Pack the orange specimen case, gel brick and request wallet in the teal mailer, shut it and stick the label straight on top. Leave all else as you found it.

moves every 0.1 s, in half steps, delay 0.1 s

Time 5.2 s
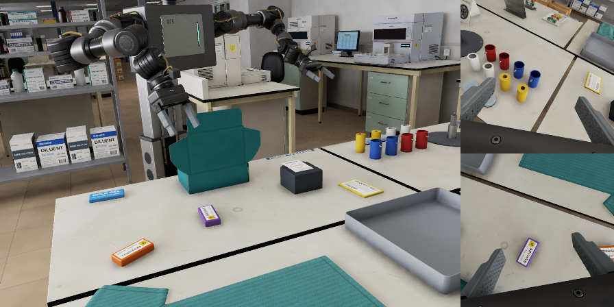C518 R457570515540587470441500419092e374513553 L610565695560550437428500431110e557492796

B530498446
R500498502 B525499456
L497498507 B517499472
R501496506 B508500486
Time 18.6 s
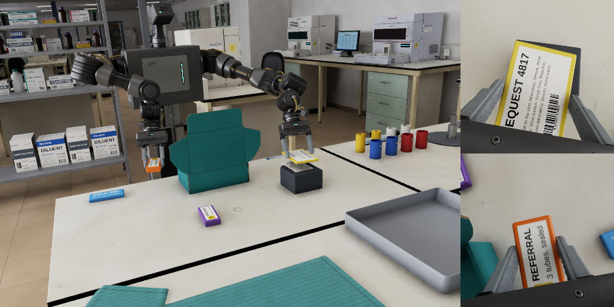C518 R422621590506588453401500487051e365529609 L558621596512588455403501475089e544564688

R597500555500474498500e573498516
R597498545500482498500e579500521
R600498540500486500500e582504526
R601498536500488500500e585506531
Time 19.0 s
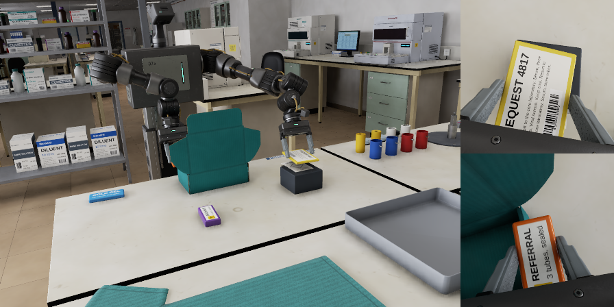C518 R443621601514588455405500470051e382529612 L558621596512588455403501475089e544564689

R596500531500492500500
R573500524500494500500
R551498517
R525498509
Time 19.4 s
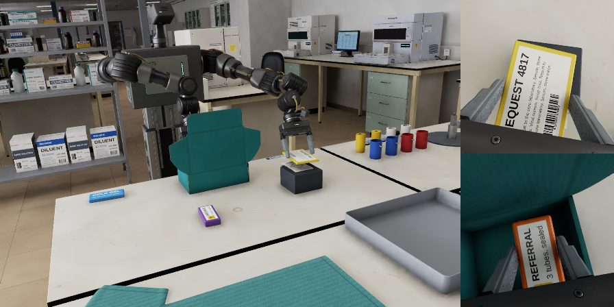C518 R462621607516588456407499464051e398531619 L558621596512588455403501475089e544564689

hold
hold
hold
hold
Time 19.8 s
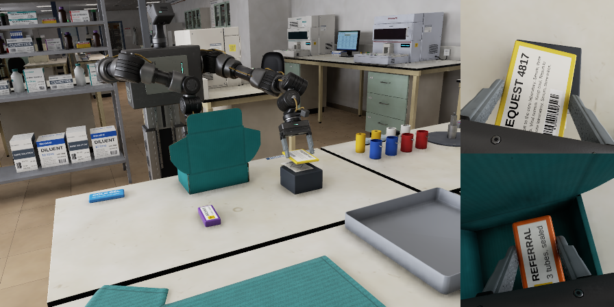C518 R463621607517588456407500464051e401532620 L558621596512588455403501475089e544564689

hold
R501526494
R504554489502498500500
R503572487
R504574489500500498500
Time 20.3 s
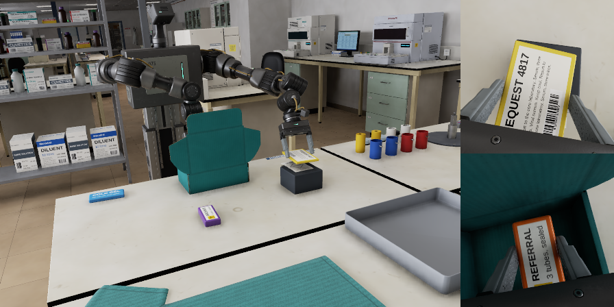C518 R464628606517589457407500463051e401536620 L558621596512588455403501475089e544564689

R503570495
R501560498
R500546500
R498532500
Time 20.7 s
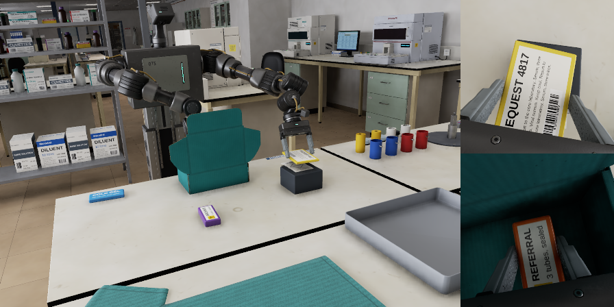C518 R465643604517588457407500463051e402547621 L558621596512588455403501475089e544564689

R498516500
hold
hold
R500500500500500500512
hold
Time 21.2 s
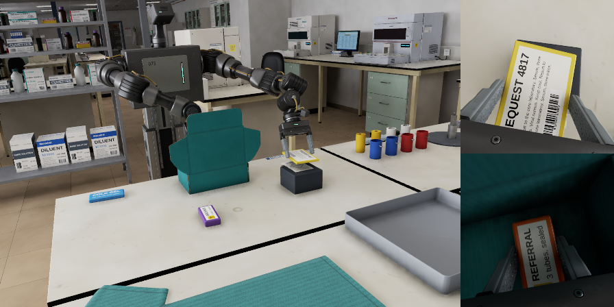C518 R464646604518588456407500463051e402551621 L558621596512588455403501475089e544564689

hold
hold
hold
hold
R499484502e502484500
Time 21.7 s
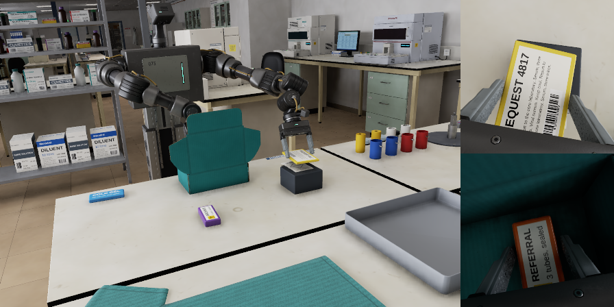C518 R464646604517588456407500463063e402551621 L558621596512588455403501475089e544564689

R499456502e499464496
R499430502e494446491
R497416505
R481416507500508500533
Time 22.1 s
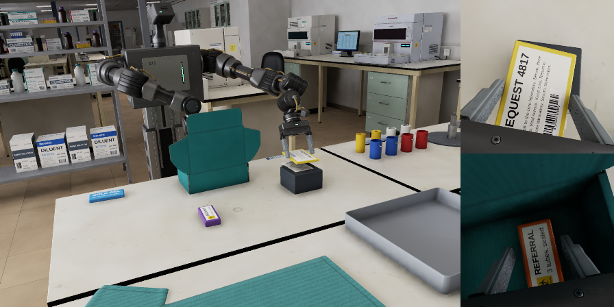C518 R464638605518588456407500463063e402544620 L558621596512588455403501475089e544564689

R454428505500520500500e479446490
R428448498502532500500e480434494
R406466493502544501500e484428500
R395478492502550501500e484434502
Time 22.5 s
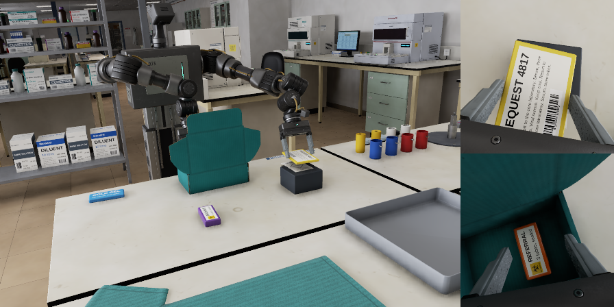C518 R455622605512588455403501476080e398531619 L558621596512588455403501475089e544564689

R393484490502552501500e475450498
R392488484502552501500e472460496
R393494482502552501500e466462494
R394498478502552500500e458480487
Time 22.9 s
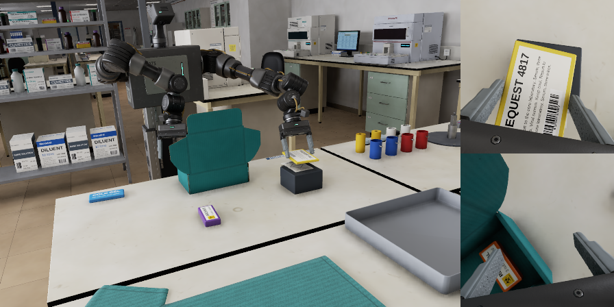C518 R433618603495589454401501513096e393519618 L558621597512588455403501475089e544564689

R396502475502552500500e448496481
R397504473502550501500
R397506471502550501500
R397506471500550500500
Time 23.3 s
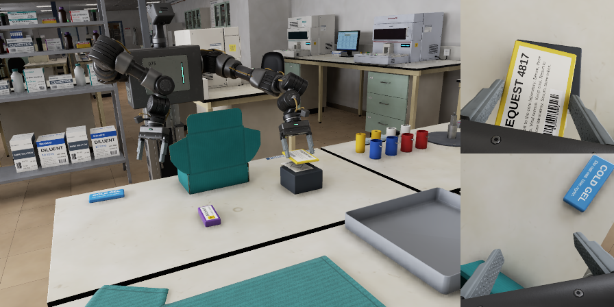C518 R411618598479589461413501549096e382516615 L558621596512588455403501475089e544564689

R399506472500550500500
R401508474502550501500
R401508474502550501500e438508490
R401510474502548500500e437508492
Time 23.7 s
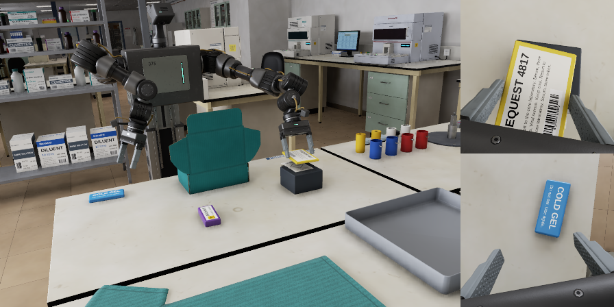C518 R389619592466590472437501578096e366519611 L558621596512588455403501475089e544564689

R405512473500548500500
R424530481500538500500
R454554488500524500500
R480562494500510500500
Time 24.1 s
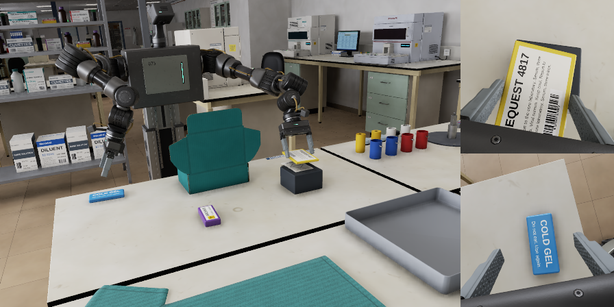C518 R369623587459590486467500594096e353522609 L558621596512588455403501475089e544564689

R496552499
R500532500
R500514502
R500502502500500500500
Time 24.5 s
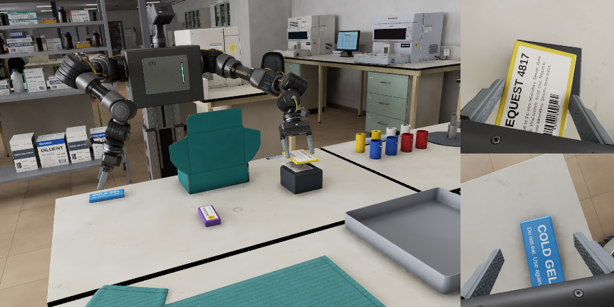C518 R366634586458590488471500596096e353531608 L558621596512588455403501475089e544564689

hold
hold
hold
R500520500
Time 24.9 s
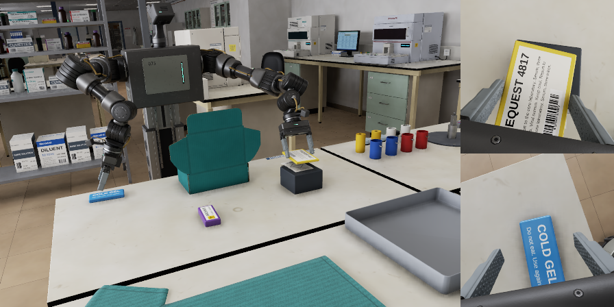C518 R367635587458590488471500596096e354531608 L558621596512588455403501475089e544564689

R500540500
R500546500
R502542500
R502534501
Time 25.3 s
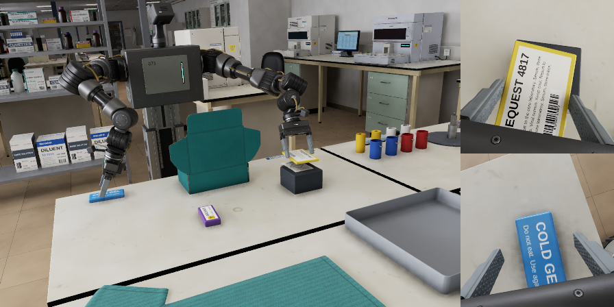C518 R367642586458590488471500596096e355536608 L558621596512588455403501475089e544564689

R500526502e512514497
R498514500
R500504500
R500500500
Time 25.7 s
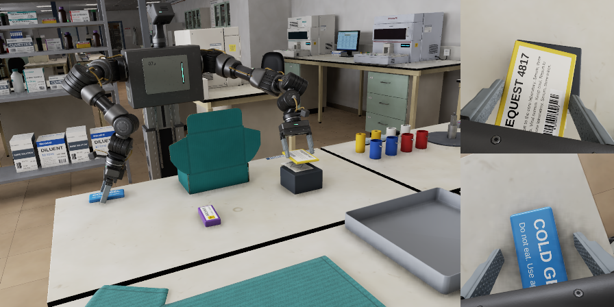C518 R367647587458590488471500596096e357540608 L558621596512588455403501475089e544564689

R500500500500500500460
R500500500500500500460
R500500500500500500460
R500498500500500500462
hold
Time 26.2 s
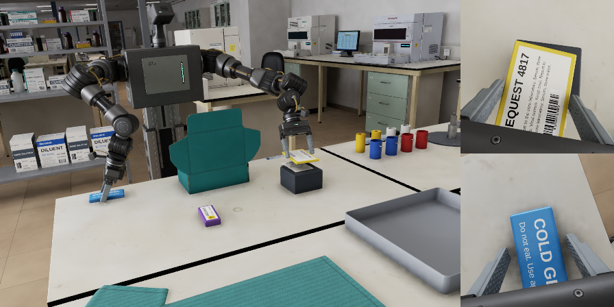C518 R367647587458590488471500596071e357540608 L558621596512588455403501475089e544564689

hold
R500496500
R500474500
R500450500500500500496
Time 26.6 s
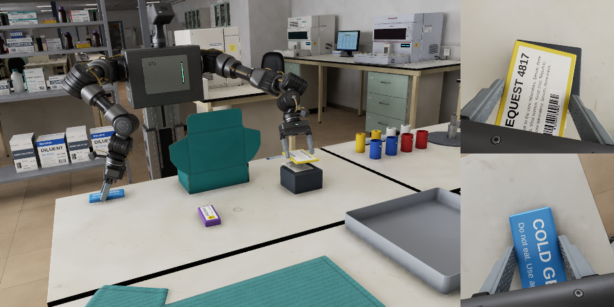C518 R367647587458590488471500596058e357540608 L558621596512588455403501475089e544564689

R500446502
R499454502
R498474500
hold
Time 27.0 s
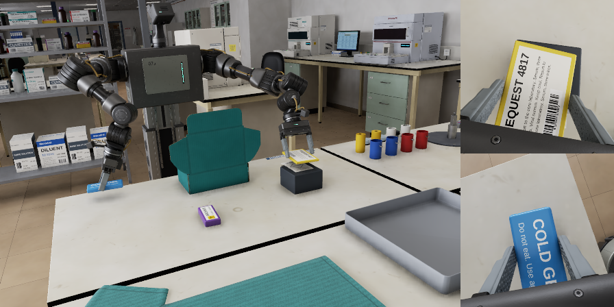C518 R367636587458590488471500596057e355533608 L558621596512588455403501475089e544564689

hold
R502498500
hold
hold
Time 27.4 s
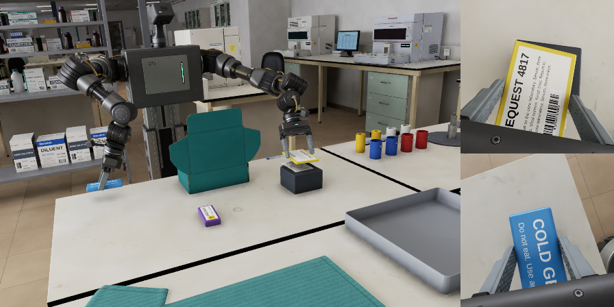C518 R367636587458590488471500596057e354532608 L558621596512588455403501475089e544564689

hold
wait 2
R529488508500488500500
R559478517500474500500
R583470522500464500500
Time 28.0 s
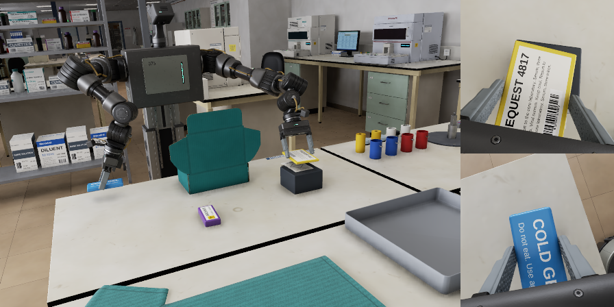C518 R369635587459590487468500595057e356531608 L558621596512588455403501475089e544564689

R594466523500460500500e564470510
R600464524500456500500e571464514
R600466524500456500500
R600468524500458500500
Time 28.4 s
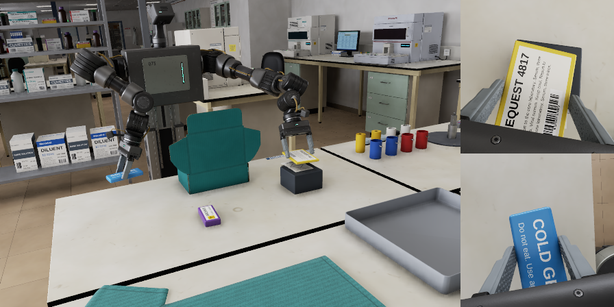C518 R389628592465590475442500581057e369525610 L558621596512588455403501475089e544564689

R602470525500456498500
R601476528500456498500
R605482527500456500500e568482527
R605488527500456500500e571488531
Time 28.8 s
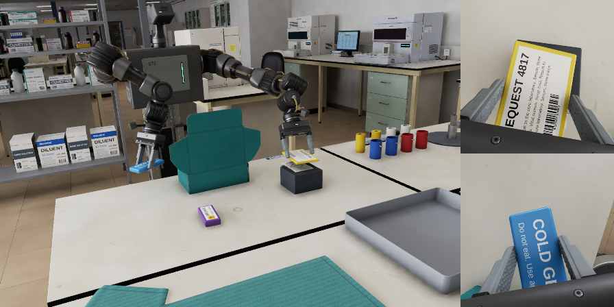C518 R411622597475590465419500558057e383521614 L558621596512588455403501475089e544564688

R607492528500456498500e565494530
R607496528500456498500
R607500528500456500500
R605500529500458500500
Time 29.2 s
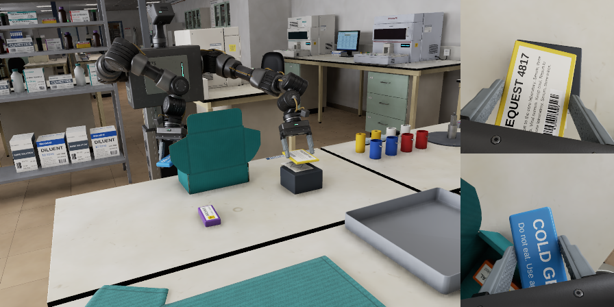C518 R434621602488590458404500528057e398519621 L558621596512588455403501475089e544564689

R608500530500456498500
R606500531500456498500e543518525
R608500530500456498500e540526523
R605498529500458498500e536532520
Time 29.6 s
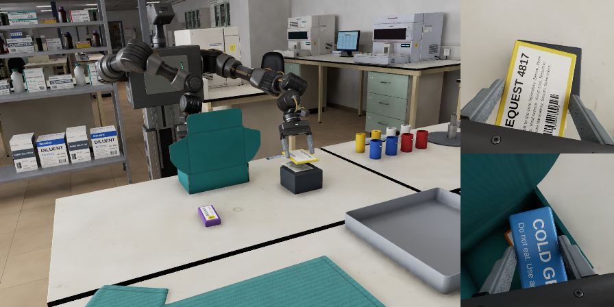C518 R457621609501590457400500496057e409522627 L558621596512588455403501475089e544564688

R599498528500460498500e533538519
R577498523500468498500e524530515
R551500515500478498500e515516511
R524500507500488498500e507508504
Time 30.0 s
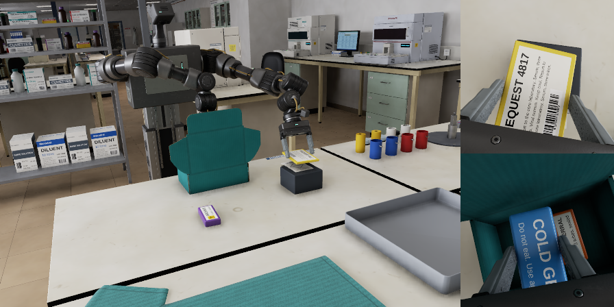C518 R478621614514590459405500468057e417529631 L558621596512588455403501475089e544564689

hold
hold
hold
hold
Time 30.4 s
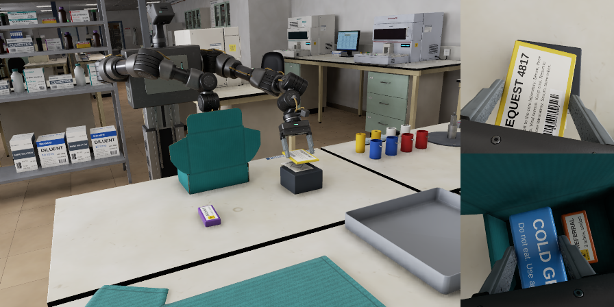C518 R481621615517590459407501463057e417530632 L558621596512588455403501475089e544564689

hold
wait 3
R501526494
R504554489
R506570488e506566499
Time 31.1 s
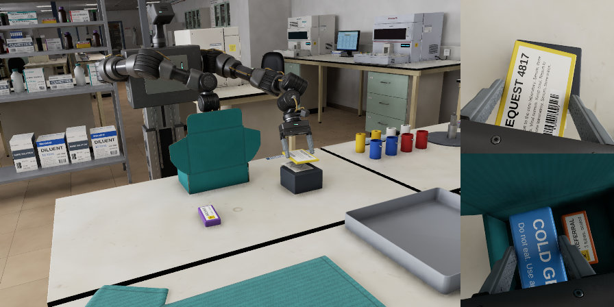C518 R481623614517590459407500463057e417531632 L558621597512588455403501475089e544564689

R504574491e502572501 L497500505500502500500e502502500
R501568496500500500500e501566504 L484498528500514500500e521510530
R500558498e499562504 L470496556500528500500
R500546500e497550503 L459496581500538500500
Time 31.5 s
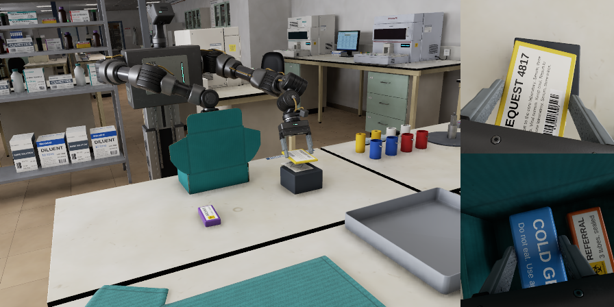C518 R482638612516590460407500463057e418545633 L556621598510588454402501479089e545565691

R500532502500500500511 L452496593500544500500e553510586
R500514500 L449500596500548502500e556484590
R498504500 L445502599502550501500e554468590
L442502594502548501500
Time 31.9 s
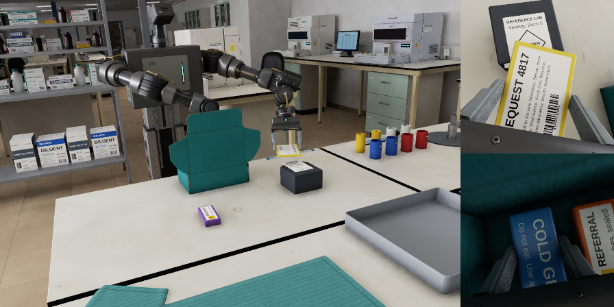C518 R482646612516590460407500463058e418553634 L547621617497588453401502510089e557567709

R498494500 L440502584500548502500
R500472500 L433502563500548502500
R498446500 L425502540500548502500
R499428502 L414500510502548501500e494488473
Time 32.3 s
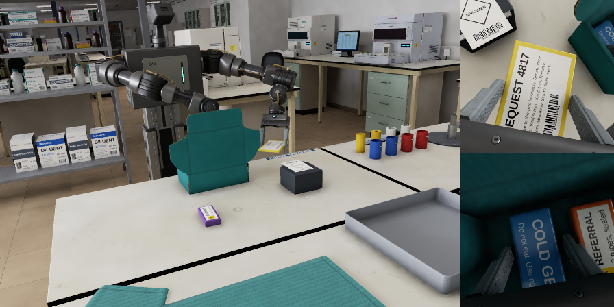C518 R482644612516590460407500463068e418551633 L534621634480588457410501544089e563565722

R495418503500498500460 L403500488502548501500e483488444
R478416501500490500460 L397498473500546500500e475486428
R460422495502480501460 L395500465500542500500e469482421
R441436485503468503464 L396498461500534500500
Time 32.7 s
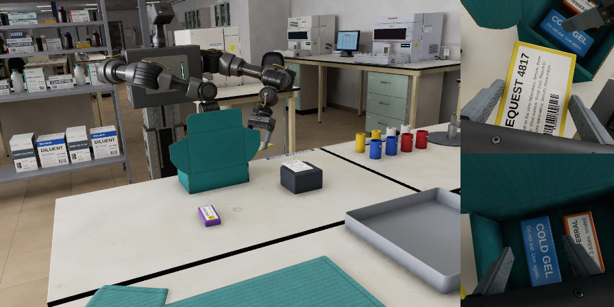C518 R480627613518590460408500460062e414539629 L514622634466588467431500572089e559563712

R425448477503456505500 L396498459500530500500
R419456472506452507500 L398500460500524500500
R419454472506452507500 L396500459500522500500e443490421
R420456474505452505500 L400498460500520500500e441480423
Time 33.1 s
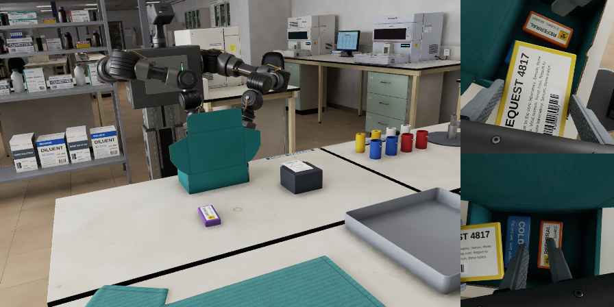C518 R466615609525592468424499435026e394528617 L492622625460588476449500586089e549561694

R418456476505452505500 L409498462498518500500e441482432
R418456474505452505500 L427498470498514500500e449494448
R420456474503454505500 L452498480500508500500
R420456475503454505500 L475500491500504500500
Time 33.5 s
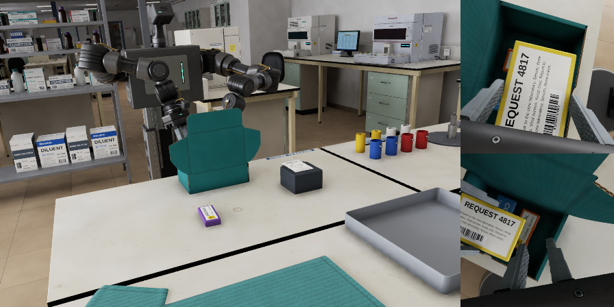C518 R448605603531593482451499413026e370520611 L472621617457588482462500592089e537558680

R428458480503456505500
R444466482503466503500
R464478488503478503500 L502498500
R482490494502488501500
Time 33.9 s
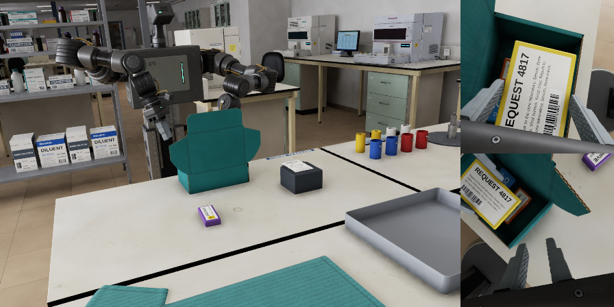C518 R433596599532595493480500402026e352514611 L469621616457588483463500593089e534558678

hold
R500500500
hold
L500504500
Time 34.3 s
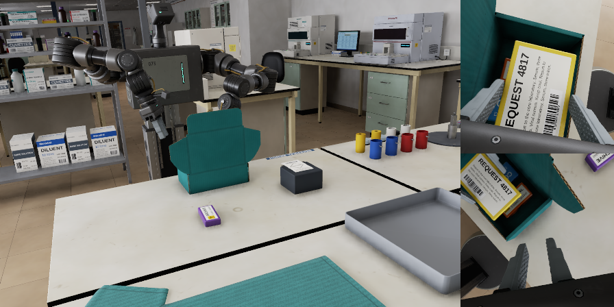C518 R430595598531595496486501401026e350514612 L469621616457588483463500593089e534558678

L501522496
L504542491
L506556488
L506560488500500502500
